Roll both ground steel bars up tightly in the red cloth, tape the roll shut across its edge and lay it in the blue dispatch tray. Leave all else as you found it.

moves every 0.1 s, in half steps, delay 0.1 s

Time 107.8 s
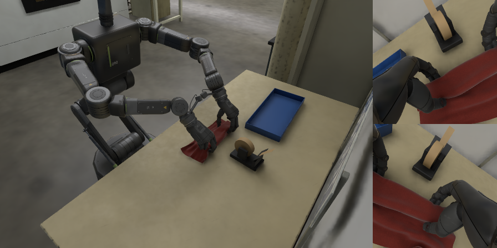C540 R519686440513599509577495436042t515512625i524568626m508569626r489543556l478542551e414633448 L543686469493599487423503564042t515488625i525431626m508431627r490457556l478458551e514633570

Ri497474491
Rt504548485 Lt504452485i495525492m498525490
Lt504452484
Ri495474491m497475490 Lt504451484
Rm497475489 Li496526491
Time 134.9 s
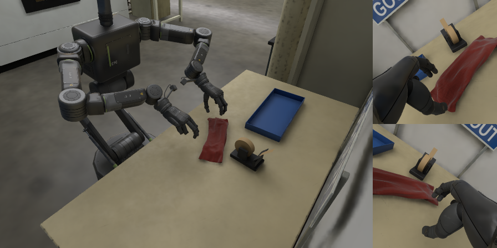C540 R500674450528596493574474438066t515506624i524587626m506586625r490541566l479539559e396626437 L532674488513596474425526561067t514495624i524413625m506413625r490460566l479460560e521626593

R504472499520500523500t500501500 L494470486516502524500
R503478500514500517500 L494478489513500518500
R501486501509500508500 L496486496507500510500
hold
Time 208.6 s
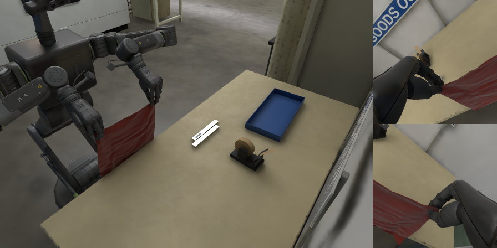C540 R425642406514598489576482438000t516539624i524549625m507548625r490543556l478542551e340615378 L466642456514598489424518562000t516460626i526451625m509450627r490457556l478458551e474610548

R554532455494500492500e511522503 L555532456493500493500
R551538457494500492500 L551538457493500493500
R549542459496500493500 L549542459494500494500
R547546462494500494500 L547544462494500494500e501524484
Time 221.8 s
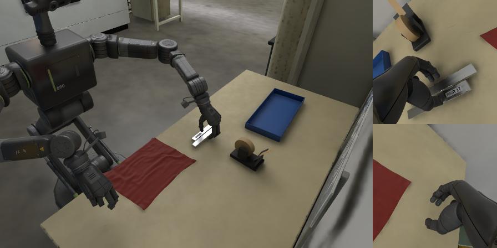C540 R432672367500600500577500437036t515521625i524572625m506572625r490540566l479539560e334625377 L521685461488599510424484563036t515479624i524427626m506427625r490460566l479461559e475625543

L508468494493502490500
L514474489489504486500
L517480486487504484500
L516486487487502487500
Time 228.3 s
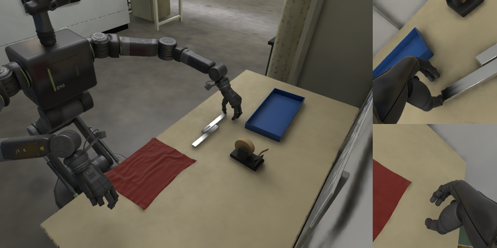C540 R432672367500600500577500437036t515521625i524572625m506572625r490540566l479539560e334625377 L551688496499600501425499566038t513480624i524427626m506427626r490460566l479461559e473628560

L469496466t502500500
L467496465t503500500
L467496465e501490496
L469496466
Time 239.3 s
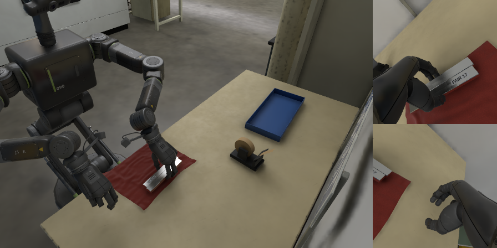C540 R432672366500600500577500437036t515521625i524572625m506572625r490540566l479539560e333625377 L475685403499600501422499563037t516481624i524428626m507428625r490457556l478458551e461626499

Li497519494
hold
hold
hold
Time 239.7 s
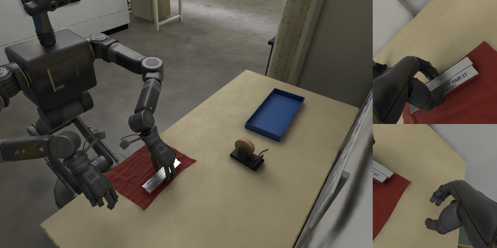C540 R432672367500600500577500437036t515521625i524572625m506572625r490540566l479539560e333625377 L475686403499600501422499563038t516481624i523428625m506428625r490457556l478458551e460627498

hold
hold
hold
Lt502462487
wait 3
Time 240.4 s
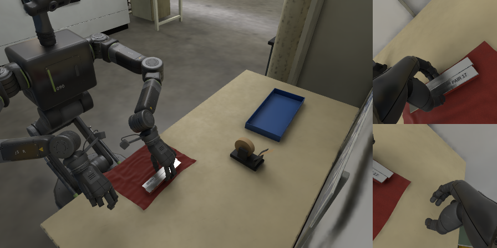C540 R432672367500600500577500437036t515521625i524572625m506572625r490540566l479539560e333625377 L475686403499600501422499563037t515481624i523428625m506428625r490457556l478458551e460627498

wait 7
Li498519495
hold
hold
hold
hold
hold
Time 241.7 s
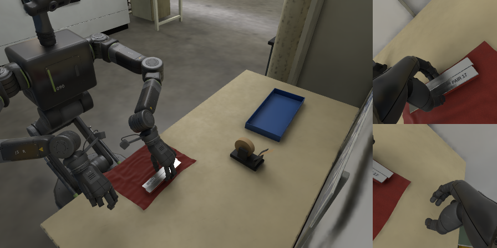C540 R432672367500600500577500437036t515521625i524572625m506572625r490540566l479539560e333625377 L475686403499600501422499563038t516481624i523428626m506428625r490457556l478458551e460627498

hold
hold
hold
Lt502462487
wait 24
Lt503462487
hold
hold
hold
hold
hold
hold
hold
L499498501
L499506501t502471492i499514497m499515495
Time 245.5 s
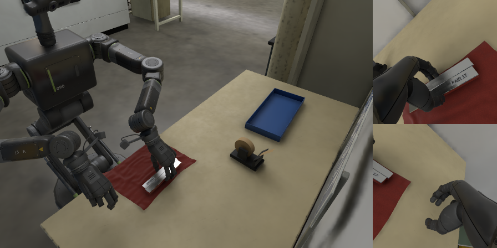C540 R432672367500600500577500437036t515521625i524572625m506572625r490540566l479539560e333625377 L475686403499600501422499563037t515481624i523428626m506428625r490457556l478458551e460627498

L499510504t501490498i500505499m500505498
L499508504t500501500i500499500m500499500
Lt500501500i500499500m500499500
L499500504t500501500i500498500m500498500
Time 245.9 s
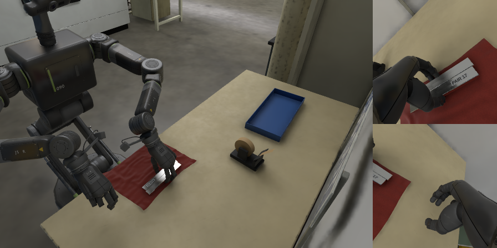C540 R432672367500600500577500437036t515521625i524572625m506572625r490540566l479539560e333625377 L475688403499600500422499563041t515483625i524427626m506427625r490457556l478458551e460628498

Lt500501500i500498500m500498500
Rt500498499i500503500m500502500 L500500503t500505500i500495500m500495500r500501501l500501501
R507500507501500499500t500492499i500508500m500508500 L500492503t500508500i500491500m500491500r500501502
R517502514501498499500t501487500i500513500m500513500 L500482503t500505500i500494500m500494500r500502506l501502505
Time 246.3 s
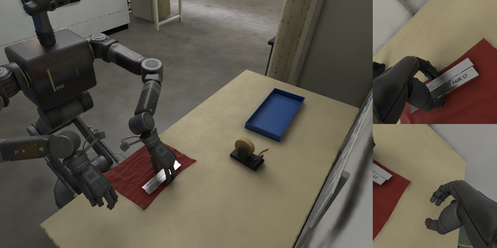C540 R432672367500600500577500437039t514520624i524574625m506574625r490540566l479539560e334625377 L475688403499600501422499563049t515487625i524423626m506422626r490458556l478459551e460628498

R528506523503496497500t501485500i500514500m500514500 L500472503t500501500r500501504l501501504
R538510527504496496500i500510500 L503468506t500501500i500498500m500498500
R544512530507494496500t500495500m500505500 L511474514496504501500t500506500i500492500m500492500r500502503l500500502
R547514532507494496500 L520482523494506503500r500502504
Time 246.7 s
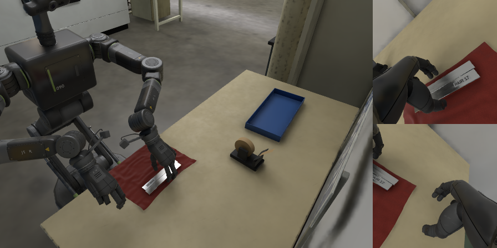C540 R438674371502600503579500438070t515505624i524589625m506589625r490540566l479539560e340627378 L475683403499600500422499563059t515491625i524417626m506417626r490459561l478460555e461626499

R548512534506494494500 L527490530493508507500l500500502
R548514534504494496500 L530496532492508509500r500500502l500500502
R547514532504494496500e542508514 L533500535492510509500r500499501e524504549
R547514532507494496500e541506515 L531500534490510507500r500499501l501500502
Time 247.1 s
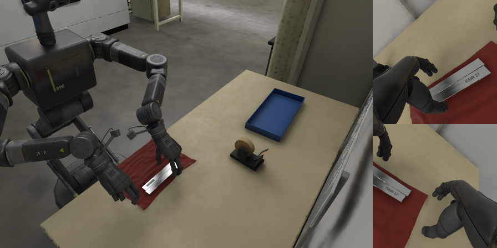C540 R448677377504600507582501442071t515504624i524590625m506590625r490540566l479539560e348630381 L480682409494600495426499567071t515496625i524410626m506410626r490461565l478461558e466627509

R547512532507494496500 L531498534490510507500
R547514532506494494500 L528498531492508509500
R545512531506494494500 L524498527493508507500
R540510528504496496500 L516498518
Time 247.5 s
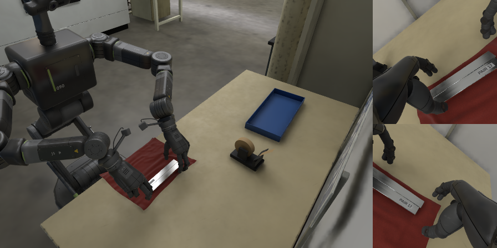C540 R458681383507599512584501446071t515504624i524590625m506590625r490540566l479539560e355632384 L486682414489599490431499572071t515496625i524410626m506410626r490460566l479460559e470628517

R531508523503496497500 L509498511
R521506515503496497500 L501498504499502501500
R510502507
L499496501500500500500
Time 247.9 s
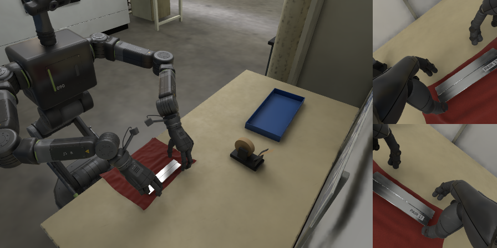C540 R464683387508598515586501448071t515504624i524590625m506590625r490540566l479539560e360633386 L488683416487598489432499574071t515496625i524410626m506410626r490460566l479460559e470629519

L497496500
hold
hold
hold
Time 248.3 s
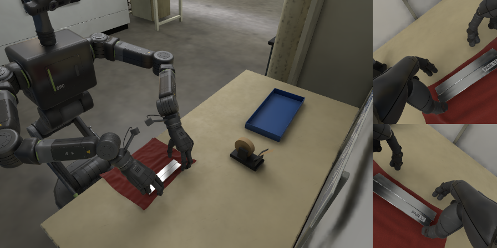C540 R464683387509598515586500448071t515504624i524590625m506590625r490540566l479539560e360633386 L488682416487599489432499573071t515496625i524410626m506410626r490460566l479460559e470629519

hold
L500498503
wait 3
R499510501501500501500t500501500i500499500 L499512501501500501500t500499500i500501500m500502500
R500524500501500504500 L499524501503500503500t500497500i500500499
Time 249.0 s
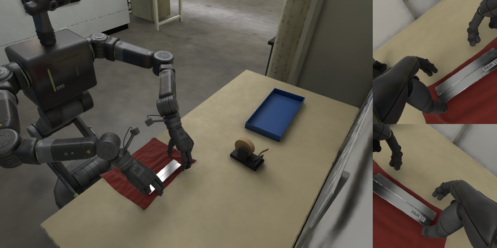C540 R464683387508598515586501448071t515504624i524590625m506590625r490540566l479539560e360634387 L488683416487599489432499573071t515496625i524410626m506410626r490460566l479460559e470629519

R500530500503500506500t500506500i500497500m500497500r500500499 L499532499504500504500t501492500i500502500m500504499r500500498l500500498
R501526501t500503500i500497500r499500500 L499526499t500497500i500503500m500503500r499500500l500501500
R499514504501500501500t500505500i500494500m500492500r500500501 L496514501501500501500t500497500i500505500m500505500r500500501
R496504504t500499500i500494500m500495500r500500501 Lt500502500i500505500m500505501r500500501l500500501
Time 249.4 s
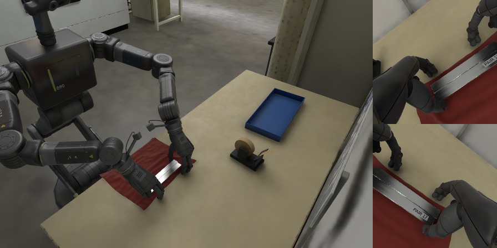C540 R465688387506598517585503448064t515507624i524586625m506587625r490540566l478539560e361636388 L488688416485598491432496573063t515492625i524414625m506414625r490460566l479461559e469632517

R494504506t500499500i500494500m500495500 L494504506i500505500m500505500
R493504504t500499500i500496500m500495500 L493504504i500505500m500505500
R494502506i500497500 L492504506t500499500i500501500m500501500
R493502507t500502500i500499500m500500501 L492502506t500493500i500501500m500502500r500500499l500500499
